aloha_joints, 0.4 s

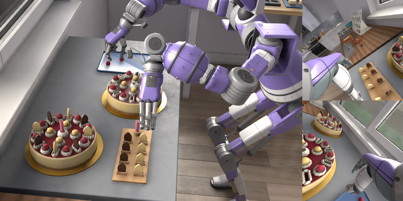R joints 128 33 -90 88 -108 61 -143, 642 -64 905, 0 1 -100, 92 39 0, 24, tips 15 20 124, 15 74 125, 7 43 74, -10 41 66. L joints 126 58 -73 86 50 -116 92, 561 442 983, 0 0 -100, -18 -98 0, 96, tips 15 12 123, 21 -106 124, 4 -106 125, -13 -107 122. Torso joints 303. Base. Camera 678 1414 1756, -11 -80 -59, -99 10 4
[2.203, 1.021, -1.266, 1.506, 0.878, -2.019, 1.598, 1.00, 0.015, 0.012, 0.123, 0.021, -0.106, 0.124, 0.004, -0.106, 0.125, -0.013, -0.107, 0.122, 2.236, 0.578, -1.571, 1.540, -1.886, 1.070, -2.488, 0.25, 0.015, 0.020, 0.124, 0.015, 0.074, 0.125, 0.007, 0.043, 0.074, -0.010, 0.041, 0.066, 0.303, 0.000, 0.000, 0.000]

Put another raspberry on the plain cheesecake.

[2.204, 1.020, -1.265, 1.505, 0.878, -2.020, 1.598, 1.00, 0.015, 0.012, 0.123, 0.021, -0.106, 0.124, 0.004, -0.106, 0.125, -0.013, -0.107, 0.122, 2.169, 0.701, -1.573, 1.439, -1.845, 0.970, -2.679, 0.25, 0.015, 0.020, 0.124, 0.015, 0.074, 0.125, 0.007, 0.044, 0.074, -0.010, 0.041, 0.066, 0.303, 0.000, 0.000, 0.000]
